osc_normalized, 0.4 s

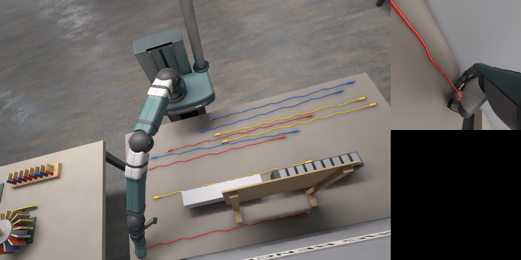R 736 -354 816, 0 -36 -93, 100 -3 2, 3, tips 17 34 104, 19 59 105, 6 43 74. Base. Camera 778 142 2004, -46 -7 -89, 20 96 -18

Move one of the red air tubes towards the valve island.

[0.002, -0.001, -0.009, 0.001, 0.007, -0.007, 1.00, -0.003, 0.018, -0.012, 0.003, -0.014, 0.001, 0.000, 0.000, 0.000, 0.000, 0.000, 0.000]
